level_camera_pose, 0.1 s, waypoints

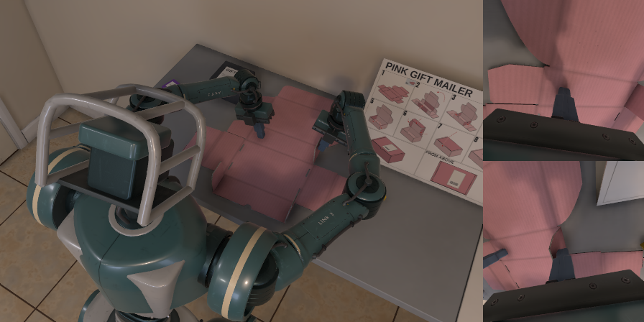R 243 1043 847, -20 98 9, 87 22 -43, 0. L 61 1088 937, 24 96 -11, 87 -27 -42, 0. Base. Camera 1964, 0 80 60, 100 0 0
R561761462480598509587522457000 L515772484524596489587473458000 B500500500

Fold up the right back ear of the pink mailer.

R556763465477597511587525457000 L515774484524596488587473458000
